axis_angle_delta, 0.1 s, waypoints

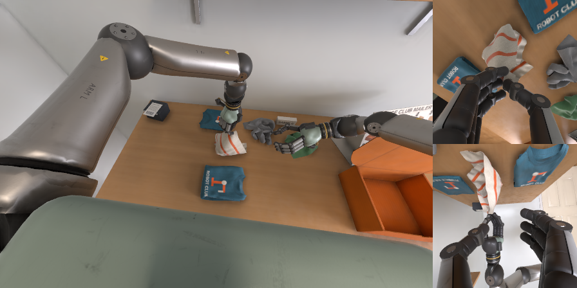R 500 -208 1062, -1 87 -50, -100 -1 1, 52, tips 0 -36 145, 23 34 147, 0 34 147, -23 34 147. L 564 -1 1021, 0 0 -100, 72 -70 0, 0, tips 0 6 143, 23 -3 145, 0 -11 147, -23 -4 145. Base. Head 7 57. Camera 125 6 1566, 53 7 -84, 13 -99 0

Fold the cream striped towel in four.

right position: 0.0 0.0 0.0; rotation: -0.82 0.21 0.53 0.2; gripper: 5.2; thumb: 0.0 0.0 0.0; index: 0.0 -0.1 0.0; middle: 0.0 -0.1 0.0; ring: 0.0 0.0 0.0
left position: -0.6 0.9 4.6; rotation: 0.00 0.08 -1.00 5.7; gripper: 0.1; thumb: 0.0 -0.5 -0.2; index: 0.0 0.0 0.0; middle: 0.0 0.8 -0.3; ring: 0.0 -0.1 0.0
base: 0.0 -0.1 0.0
head: 0.1 0.0
